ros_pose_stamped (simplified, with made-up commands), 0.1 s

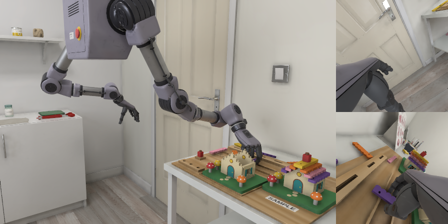R 528 -346 828, 0 0 -100, 0 -100 0, 30, tips 15 24 124, 23 70 125, 5 69 125, -11 40 66, -27 38 59. L 329 387 892, 0 1 -100, -100 0 0, 96, tips 15 12 123, 26 -105 124, 5 -106 125, -16 -106 122, -40 -102 103. Base. Camera -385 -980 1237, 58 79 -18, 81 -59 1
right_pose: {position: {x: 0.5275, y: -0.3455, z: 0.8277}, orientation: {x: 1.000, y: -0.002, z: -0.001, w: 0.001}}
right_gripper: {position: 0.0300}
right_thumb: {thumb_x: 0.0147, thumb_y: 0.0243, thumb_z: 0.1242}
right_index: {index_x: 0.0225, index_y: 0.0696, index_z: 0.1251}
right_middle: {middle_x: 0.0050, middle_y: 0.0691, middle_z: 0.1252}
right_ring: {ring_x: -0.0113, ring_y: 0.0400, ring_z: 0.0656}
right_little: {little_x: -0.0271, little_y: 0.0379, little_z: 0.0590}
left_pose: {position: {x: 0.3288, y: 0.3869, z: 0.8917}, orientation: {x: -0.707, y: 0.707, z: 0.003, w: 0.002}}
left_gripper: {position: 0.0960}
left_thumb: {thumb_x: 0.0150, thumb_y: 0.0120, thumb_z: 0.1231}
left_index: {index_x: 0.0259, index_y: -0.1054, index_z: 0.1244}
left_middle: {middle_x: 0.0050, middle_y: -0.1062, middle_z: 0.1253}
left_ring: {ring_x: -0.0161, ring_y: -0.1063, ring_z: 0.1217}
left_little: {little_x: -0.0397, little_y: -0.1020, little_z: 0.1032}
base: {forward: 0.0000, left: 0.0000, turn_left: 0.000}

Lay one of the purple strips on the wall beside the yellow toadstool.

right_pose: {position: {x: 0.5275, y: -0.3456, z: 0.8279}, orientation: {x: 1.000, y: -0.002, z: -0.001, w: 0.001}}
right_gripper: {position: 0.0218}
right_thumb: {thumb_x: 0.0147, thumb_y: 0.0303, thumb_z: 0.1242}
right_index: {index_x: 0.0225, index_y: 0.0656, index_z: 0.1251}
right_middle: {middle_x: 0.0050, middle_y: 0.0641, middle_z: 0.1252}
right_ring: {ring_x: -0.0115, ring_y: 0.0399, ring_z: 0.0655}
right_little: {little_x: -0.0274, little_y: 0.0378, little_z: 0.0591}
left_pose: {position: {x: 0.3287, y: 0.3866, z: 0.8916}, orientation: {x: -0.707, y: 0.707, z: 0.003, w: 0.002}}
base: {forward: 0.0000, left: -0.0001, turn_left: 0.000}
